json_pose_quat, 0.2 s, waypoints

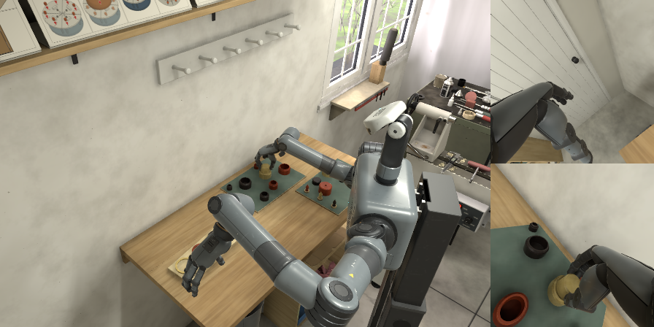R 505 -549 947, 1 0 -100, 98 -19 1, 34, tips 10 20 123, 26 70 124, 6 72 124, -14 43 56. L 507 339 1230, 0 -1 -100, -56 -83 1, 96, tips 17 13 122, 29 -106 123, 6 -107 125, -18 -107 121. Camera 236 1043 2169, 18 -78 -60, -97 -24 2
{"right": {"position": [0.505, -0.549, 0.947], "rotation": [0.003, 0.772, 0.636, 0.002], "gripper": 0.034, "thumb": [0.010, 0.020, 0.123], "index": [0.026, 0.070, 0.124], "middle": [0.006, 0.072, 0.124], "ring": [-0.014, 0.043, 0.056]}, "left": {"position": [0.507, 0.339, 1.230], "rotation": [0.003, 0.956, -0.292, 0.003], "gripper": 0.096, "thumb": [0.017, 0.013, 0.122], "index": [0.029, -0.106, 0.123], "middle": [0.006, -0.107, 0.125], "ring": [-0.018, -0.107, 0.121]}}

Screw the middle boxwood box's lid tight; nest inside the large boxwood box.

{"right": {"position": [0.505, -0.549, 0.938], "gripper": 0.036, "thumb": [0.010, 0.019, 0.123], "index": [0.026, 0.072, 0.124], "middle": [0.006, 0.074, 0.124]}}
